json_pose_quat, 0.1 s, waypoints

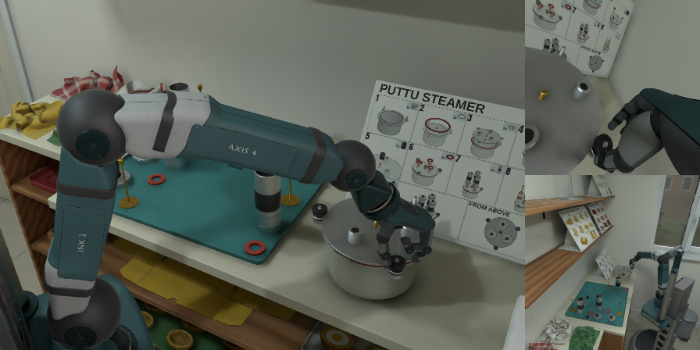R 574 -150 135, 0 0 -100, 95 -30 0, 24, tips 12 18 125, 15 71 126, 7 43 74. Base. Camera 60 -690 781, 35 75 -56, 90 -43 -2
{"arm": {"position": [0.574, -0.150, 0.135], "rotation": [0.000, -0.807, -0.591, 0.002], "gripper": 0.024, "thumb": [0.012, 0.018, 0.125], "index": [0.015, 0.071, 0.126], "middle": [0.007, 0.043, 0.074]}, "base": [0.000, 0.000, 0.000]}

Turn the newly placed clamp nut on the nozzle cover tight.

{"arm": {"position": [0.587, -0.134, 0.135], "rotation": [0.000, -0.802, -0.597, 0.002], "gripper": 0.017, "thumb": [0.018, 0.026, 0.125], "middle": [0.007, 0.043, 0.075]}, "base": [0.001, 0.000, 0.000]}
